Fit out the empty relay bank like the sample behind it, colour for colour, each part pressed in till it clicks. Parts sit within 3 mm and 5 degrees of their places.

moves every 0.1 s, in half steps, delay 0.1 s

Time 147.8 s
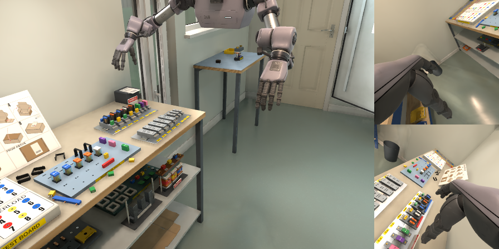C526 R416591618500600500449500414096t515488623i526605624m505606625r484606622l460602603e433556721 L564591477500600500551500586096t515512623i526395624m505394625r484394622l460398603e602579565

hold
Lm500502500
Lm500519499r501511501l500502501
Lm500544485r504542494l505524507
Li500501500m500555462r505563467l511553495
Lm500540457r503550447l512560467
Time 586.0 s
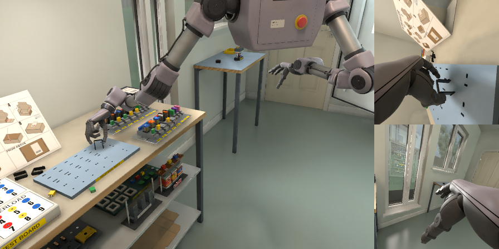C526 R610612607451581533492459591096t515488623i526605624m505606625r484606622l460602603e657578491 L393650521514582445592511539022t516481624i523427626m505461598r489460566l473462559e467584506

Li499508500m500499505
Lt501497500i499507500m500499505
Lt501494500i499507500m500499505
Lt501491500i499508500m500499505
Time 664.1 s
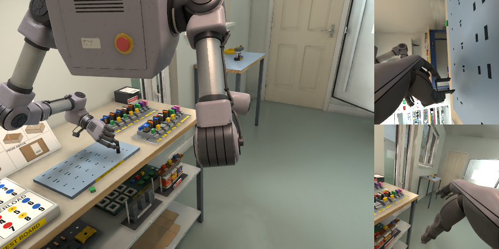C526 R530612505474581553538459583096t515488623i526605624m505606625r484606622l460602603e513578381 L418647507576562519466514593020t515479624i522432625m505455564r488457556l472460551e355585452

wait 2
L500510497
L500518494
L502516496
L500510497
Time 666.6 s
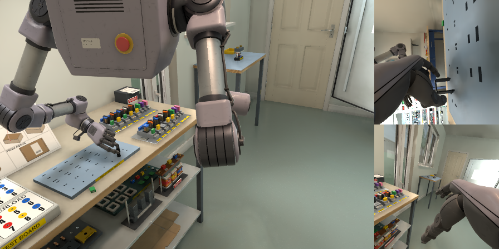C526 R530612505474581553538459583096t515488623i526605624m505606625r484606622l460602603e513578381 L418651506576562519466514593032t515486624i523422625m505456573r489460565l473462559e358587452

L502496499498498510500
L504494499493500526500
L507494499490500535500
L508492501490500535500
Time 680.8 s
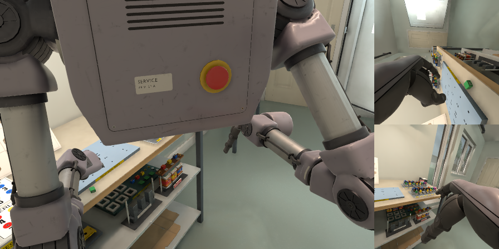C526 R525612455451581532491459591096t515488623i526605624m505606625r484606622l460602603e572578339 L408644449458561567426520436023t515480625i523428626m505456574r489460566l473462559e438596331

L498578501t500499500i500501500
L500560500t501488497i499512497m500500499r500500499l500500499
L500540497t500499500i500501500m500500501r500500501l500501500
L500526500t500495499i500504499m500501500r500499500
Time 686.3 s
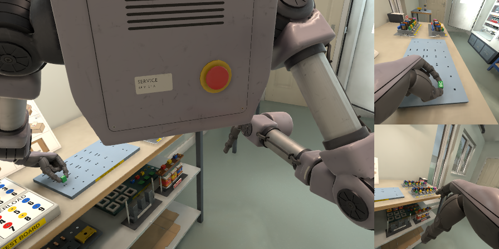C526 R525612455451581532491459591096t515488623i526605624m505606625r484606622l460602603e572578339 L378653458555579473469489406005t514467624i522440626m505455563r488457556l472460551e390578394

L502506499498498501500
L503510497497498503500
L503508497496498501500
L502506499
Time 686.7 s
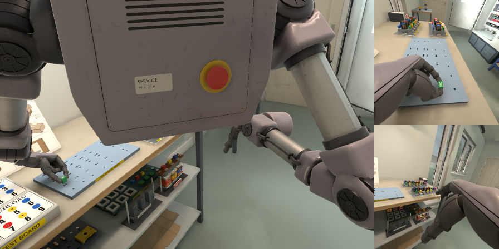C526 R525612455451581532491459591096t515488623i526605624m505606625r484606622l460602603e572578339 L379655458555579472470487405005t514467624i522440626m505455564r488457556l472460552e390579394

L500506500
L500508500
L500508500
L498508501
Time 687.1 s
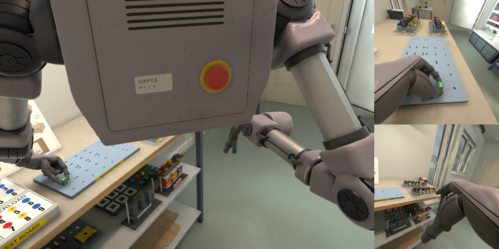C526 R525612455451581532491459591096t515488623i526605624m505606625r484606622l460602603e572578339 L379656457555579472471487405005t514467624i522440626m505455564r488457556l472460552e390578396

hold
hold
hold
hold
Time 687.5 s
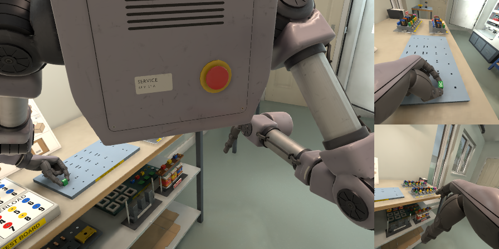C526 R525612455451581532491459591096t515488623i526605624m505606625r484606622l460602603e572578339 L379657457555579472471487405005t514467624i522440626m505455564r488457556l472460552e390577397

Lt501496499i500504499
Lt499500500i500501500
Lt500501500i500499500
hold
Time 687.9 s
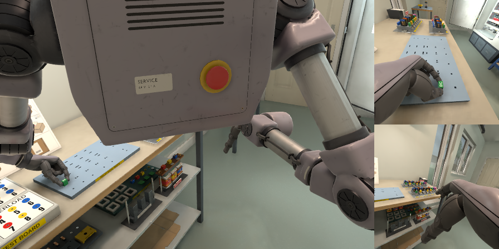C526 R525612455451581532491459591096t515488623i526605624m505606625r484606622l460602603e572578339 L379657457555579472471487405006t513468625i522439626m505455564r488457556l472460552e390577397

Lt501501500i500499500
Lt500501500i500499500
Lt500505500i500495500
Lt501507500i501493500m500501505r500502504l500502504
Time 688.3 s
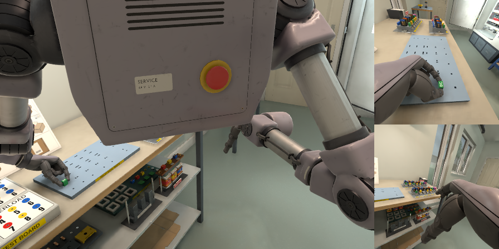C526 R525612455451581532491459591096t515488623i526605624m505606625r484606622l460602603e572578339 L379657457555579472471487405008t514470625i522438626m505455564r488457556l472460552e390577397

Lm500501507r500501505l501502505
Lm500501507r500501505l500502505
Lm500500505r500501505l500501504
Lm500500504r500501504
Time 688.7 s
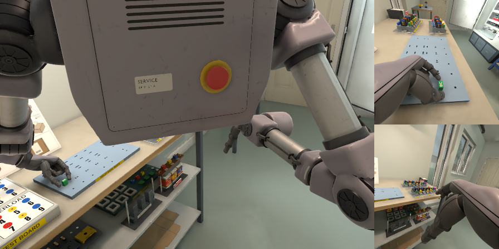C526 R525612455451581532491459591096t515488623i526605624m505606625r484606622l460602603e572578339 L379657457555579472471487405017t515476625i522431626m505457570r488459561l473462556e390577397

Lr500501503
Ll500500501
Lr500500501
L500498500
L500498500502500506500
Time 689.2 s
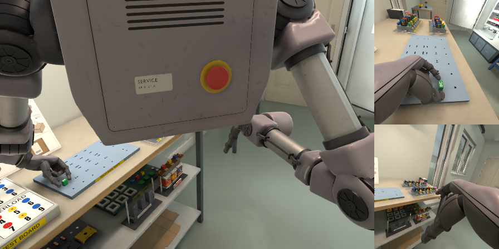C526 R525612455451581532491459591096t515488623i526605624m505606625r484606622l460602603e572578339 L379657458555579472471487405018t515476625i522431626m505457574r489460566l473463559e390577397

L502498499506500513500
L506500495512500524500
L509498495520500533500
L512496495525500542500
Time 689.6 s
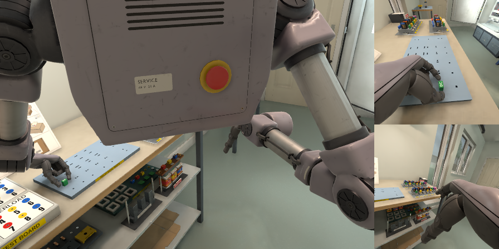C526 R525612455451581532491459591096t515488623i526605624m505606625r484606622l460602603e572578339 L379657457541589479472490404018t515476625i522431626m505457574r489460566l473463559e394587383

L512496495530502548500
L513496497531502550500
L513496497531502552500
L512498495530502551500
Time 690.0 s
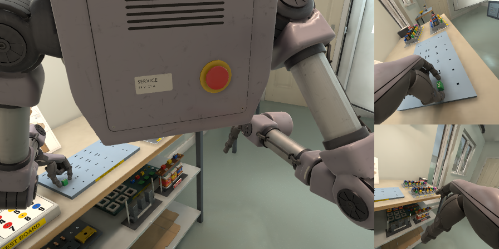C526 R525612455451581532491459591096t515488623i526605624m505606625r484606622l460602603e572578339 L380656457507600499473500404018t515476625i522431626m505457574r489460566l473463559e405595365

L512500495530502551500
L510500497530500551500
L512502495530500551500
L510504497526502546500
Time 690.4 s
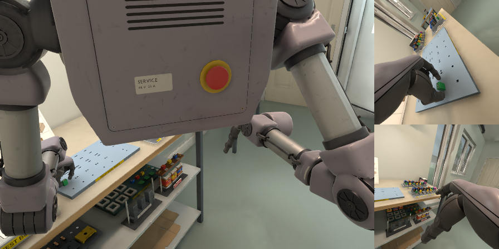C526 R525612455451581532491459591096t515488623i526605624m505606625r484606622l460602603e572578339 L381656457475595517471510405018t515476625i522431626m505457574r489460566l473463559e416599356

L507504496522502539500
L504502499516500528500
L504502499509500514500
L501500502505500506500
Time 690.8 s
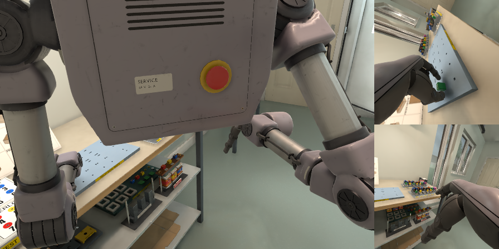C526 R525612455451581532491459591096t515488623i526605624m505606625r484606622l460602603e572578339 L382656457452583530467515407018t515476625i522431626m505457574r489460566l473463559e429600350

hold
hold
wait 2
Lm500503504
Lm500501505
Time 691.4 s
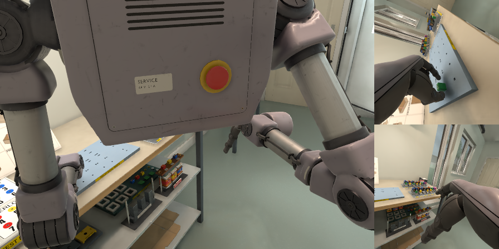C526 R525612455451581532491459591096t515488623i526605624m505606625r484606622l460602603e572578339 L381656457452582531467516407018t515476625i522431626m505457574r489460566l473463559e429600350

Lm500501505
Lm500501505
Lm500501505
Lm500501505
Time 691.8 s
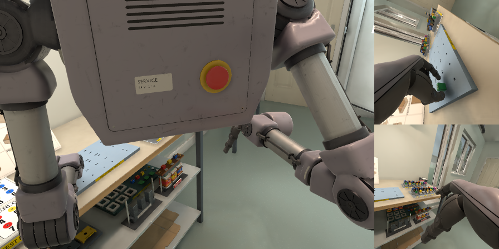C526 R525612455451581532491459591096t515488623i526605624m505606625r484606622l460602603e572578339 L381656457452582531467516407016t515476625i522431626m505459582r489460566l473463559e429600350

Lm500501505
Lm500501505
Lm500501505
Lm500501505
Lm500501505
Lm500500505
Lt501494500i499507500m500500505
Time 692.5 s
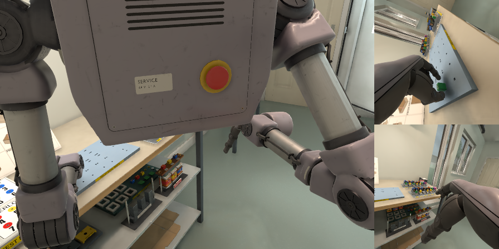C526 R525612455451581532491459591096t515488623i526605624m505606625r484606622l460602603e572578339 L381656457452582531467516407015t515476625i522431626m505461594r489460566l473463559e429600350

Li499509500m500500505
Lt501495500i499510499m500500505
Li499512497m500500505
Lt501497500i499511497m500499505
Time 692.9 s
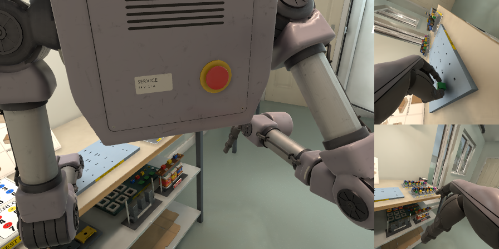C526 R525612455451581532491459591096t515488623i526605624m505606625r484606622l460602603e572578339 L381656457452582531467516407006t515471625i522441626m505461600r489460566l473463559e429600350

Lt501495499i499512496m500499505
Lt502492498i499513495m500499505
Lt502489497i499514494m500499505
Lt503486496i499515493m500498505
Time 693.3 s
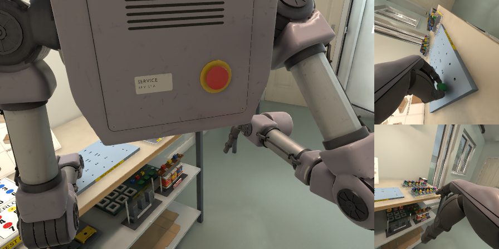C526 R525612455451581532491458591096t515488623i526605624m505606625r484606622l460602603e572578339 L381656457452582531467516407006t515474625i521446624m505460608r489460566l473463559e429600350

Lt503483495m500498505
Lt504480494m500498504
hold
hold
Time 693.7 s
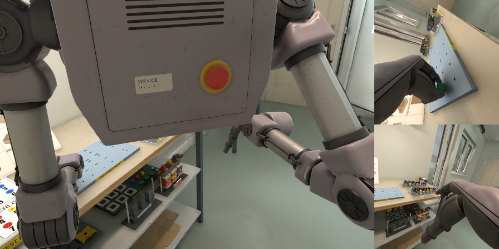C526 R525612455451581532491459591096t515488623i526605624m505606625r484606622l460602603e572578339 L381656457452582531467516407006t515472625i521446624m505457613r489460566l473463559e429600350

L500488500
L500472500
L496448498500496500500
L489432499500488500500
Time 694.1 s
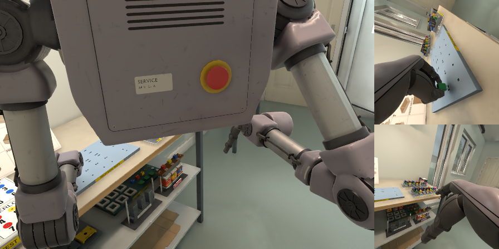C526 R525612455451581532491459591096t515488623i526605624m505606625r484606622l460602603e572578339 L381650457451582531468516407006t516472624i521445624m505457613r489460566l473463559e430600349

L475426498500472500500
L461428497500458500500
L452448496498448501500
L448468497498446501500
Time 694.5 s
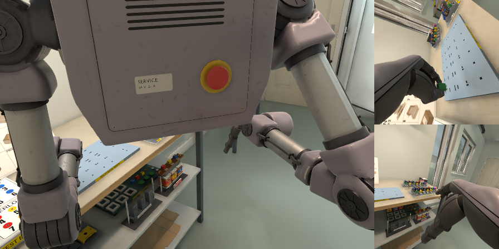C526 R525612455451581532491459591096t515488623i526605624m505606625r484606622l460602603e572578339 L374636455445582517493516401006t516472624i521445624m505457613r489460566l473463559e431600351

L453490497500450500500
L462502498501460502500
L477508498500476503500
hold
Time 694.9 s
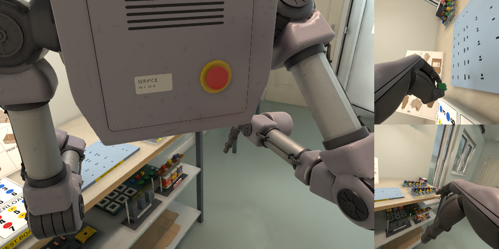C526 R525612455451581532491458591096t515488623i526605624m505606625r484606622l460602603e572578339 L366636454443582501521516403006t516472624i521445624m505457613r489460566l473463559e430600357

hold
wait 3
L500502500
hold
hold
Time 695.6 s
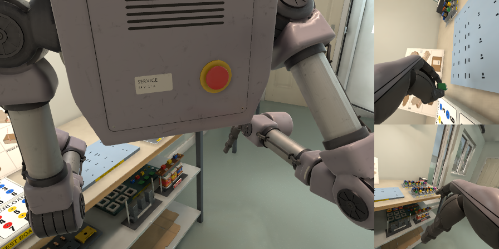C526 R525612455451581532491459591096t515488623i526605624m505606625r484606622l460602603e572578339 L366636454442582500521516404006t516472624i521445624m505457613r489460566l473463559e430600357

hold
B503499497
B510494488
B520488475
B531481462
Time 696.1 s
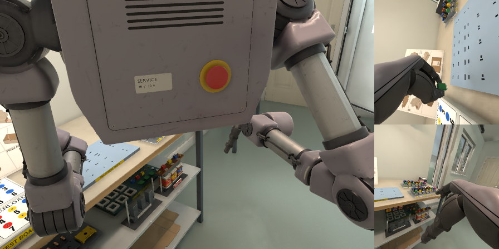C526 R526613455451581533493459591096t515488623i526605624m505606625r484606622l460602603e572578340 L367636457442582501520515403006t516472624i521445624m505457613r489460566l473463559e430600360

B540474450
B547469440
B552466434
B555464431
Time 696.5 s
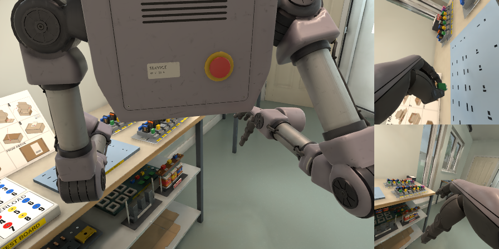C526 R545612467456581539505458591096t515488623i526605624m505606625r484606622l460602603e574578346 L387636491443581509507516401006t516472624i521445624m505457613r489460566l473463559e436600385

B556462428
B554464431
L500502494499500498500 B551466435
B545470442
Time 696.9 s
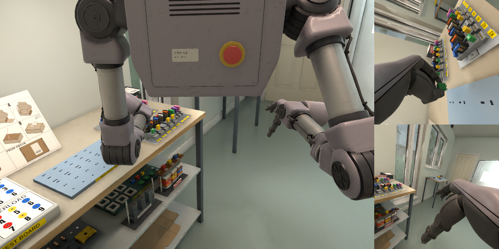C526 R578612481466581548525458587096t515488623i526605624m505606625r484606622l460602603e579578357 L430636540446582521484515402006t516472624i521445624m505457613r489460566l473463559e456600429

B538475451
B529481463
B519488476
hold
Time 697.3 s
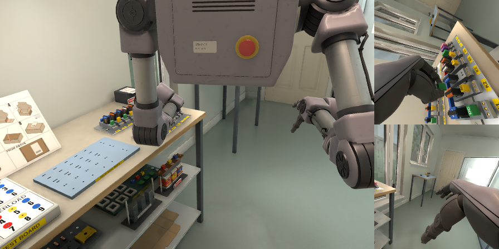C526 R599612486473581552537458583096t515488623i526605624m505606625r484606622l460602603e583578362 L460636563450582528472515405006t516472624i521445624m505457613r489460566l473463559e469600448

hold
hold
hold
hold
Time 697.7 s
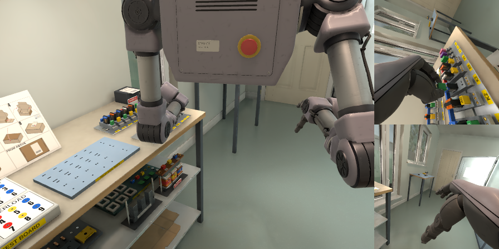C526 R599612485473581552537459583096t515488623i526605624m505606625r484606622l460602603e583578362 L461636564450582528471515406006t516472624i521445624m505457613r489460566l473463559e469600448

hold
hold
L512506511497500503500
L521516519494500505500
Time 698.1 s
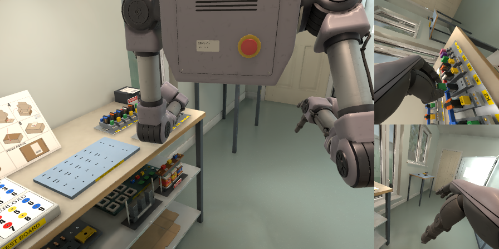C526 R599612485473581552537459583096t515488623i526605624m505606625r484606622l460602603e583578362 L461636564450582529471515406006t516472624i521445624m505457613r489460566l473463559e470600449

L520536517
L511552509497500503500
L503548500
L501530502
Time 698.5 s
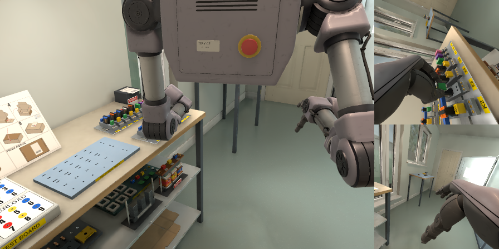C526 R600612485473581552537459583096t515488623i526605624m505606625r484606622l460602603e583578362 L464644567448581526470511405006t516472624i521445624m505457613r489460566l473463559e473600453

L500512500
L500504500
L500502500
hold
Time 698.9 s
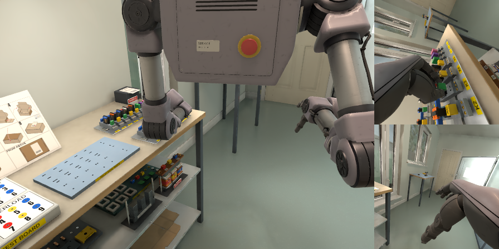C526 R600612485473581552537459583096t515488623i526605624m505606625r484606622l460602603e583578362 L464647567448581526470511405006t516472624i521445624m505457613r489460566l473463559e473600453

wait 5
L499498498
hold
L499500498
hold
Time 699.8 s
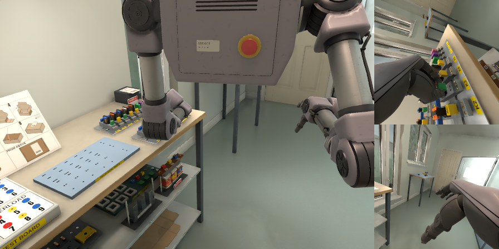C526 R600612486473581552537459583096t515488623i526605624m505606625r484606622l460602603e583578362 L464647567448581526470511405006t516472624i521445624m505457613r489460566l473463559e472600453

hold
L500504500500500503500
L500508500497498505500
L503508500
L503506500497498503500
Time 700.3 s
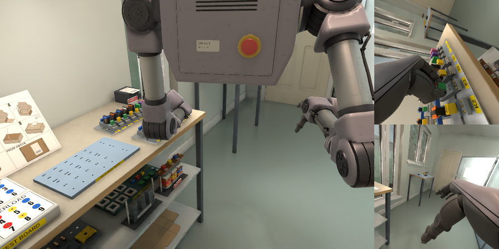C526 R600612485473581552537459583096t515488623i526605624m505606625r484606622l460602603e583578362 L464648567446581524471509405006t516472624i521445624m505457613r489460566l473463559e473600453

L499508498
L499508498
hold
hold
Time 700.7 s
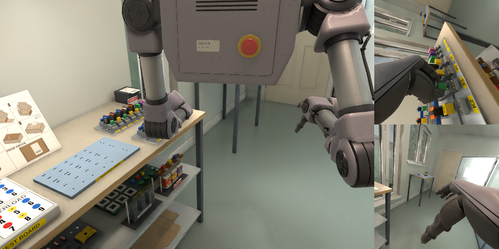C526 R600612486473581552537458583096t515488623i526605624m505606625r484606622l460602603e583578362 L464649567445580523471508405006t516472624i521445625m505457613r489460566l473463559e473600454

hold
L499504498
L499506498
L499508498
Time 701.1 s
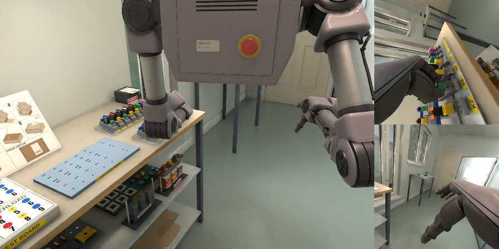C526 R600612486473581552537458583096t515488623i526605624m505606625r484606622l460602603e583578362 L464649567445580523471508405006t516472624i521445625m505457613r489460566l473463559e473600454

L499510496
L498514494
L496518493
L495522491t501498500i499507497m500500501
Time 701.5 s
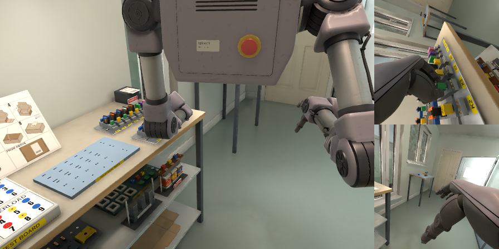C526 R600612486473581552537458583096t515488623i526605624m505606625r484606622l460602603e583578362 L464650567445580524471509405005t515472624i521445624m505457613r489460566l473463559e473600454

L497526490t502497500i499511495
L495528488t502496501i499514494m500499502
L496528485t502494501m500497504
L496528483497500500500t502491500m500494506
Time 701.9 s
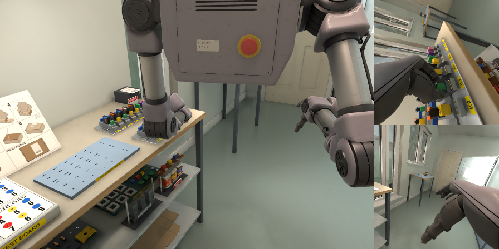C526 R600612486473581553537458583096t515488623i526605624m505606625r484606622l460602603e583578362 L464651567445580525471509405006t515475626i521447623m505460611r489460566l473463559e473600454

L496528483t502489499m500491507
hold
hold
L498516488t501497498i500503499m500498502
L499508493t500499500i500501500m500500501
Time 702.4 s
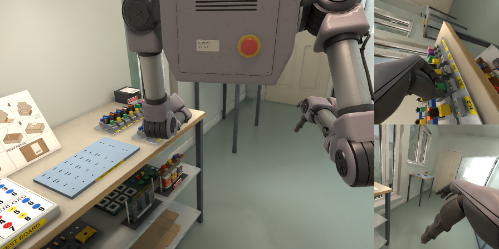C526 R599612486473581553537458583096t515488623i526605624m505606625r484606622l460602603e583578362 L464651567445580525471510405006t515474627i521447624m505459612r489460566l473463559e473600453

L500502497t500501500i500501500m500501500
L502498499i500501499
L502496499t500501500i500500499
L500494500t500502500
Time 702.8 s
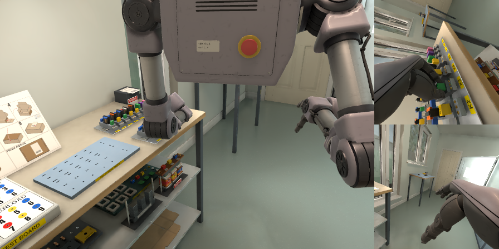C526 R600612486473581552537458583096t515488623i526605624m505606625r484606622l460602603e583578362 L464651567445580524471508405008t515475626i521444624m505460612r489460566l473463559e473600454

L500484500t500502499i500496500m500503487
L499468498i501490501m500503479
L491444489t500501498i501486501m500499473
L481428474500498500500t501500499i501491501m500497481
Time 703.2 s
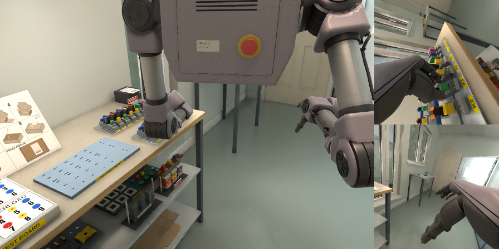C526 R600612486473581552537459583096t515488623i526605624m505606625r484606622l460602603e583578362 L464646566445580524471508405012t515477626i522437625m505463594r489460566l473463559e473600452

L464426444501496502500t500499499i500498501m500496487
L448432416500496503500m500498495
L437450396500496503500t500499500i500501500m500498497
L435464388t500499500m500498497
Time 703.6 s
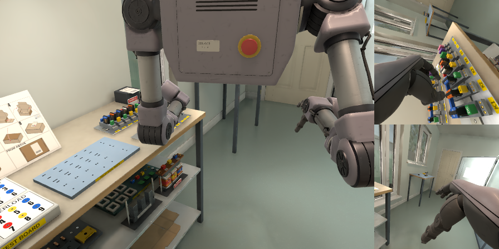C526 R600612485473581552537459583096t515488623i526605624m505606625r484606622l460602603e583578362 L456631553444580523473509404016t515476624i522432626m505459577r489460566l473463559e465600437

L437482378
L444496380500502500500
L457510403499504498500
L472518435499504498500
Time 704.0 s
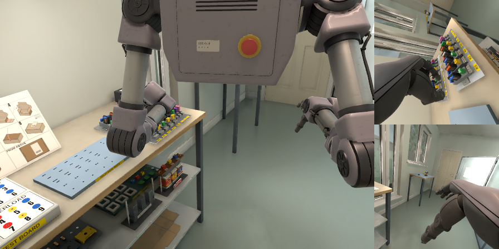C526 R600612485473581552537459583096t515488623i526605624m505606625r484606622l460602603e583578362 L443628528444580524472509404016t515475624i522432625m505457575r489460566l473463559e446590414

L487516469
L495510488
hold
L501502502
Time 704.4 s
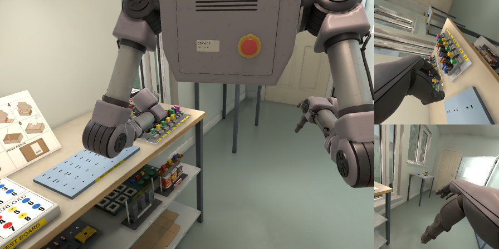C526 R600612485473581552537459583096t515488623i526605624m505606625r484606622l460602603e583578362 L441631522445580524471509405016t515475624i522432625m505457575r489460566l473463559e443587410

hold
hold
B498501500
B491503500
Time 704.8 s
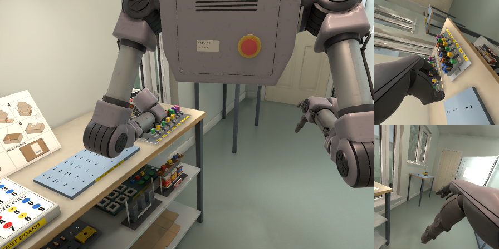C526 R600612486473581552537458583096t515488623i526605624m505606625r484606622l460602603e583578362 L441631522445580524471509405016t515475624i522432625m505457575r489460566l473463559e443587410

B478506500
B469509500
B470509501
B483506501
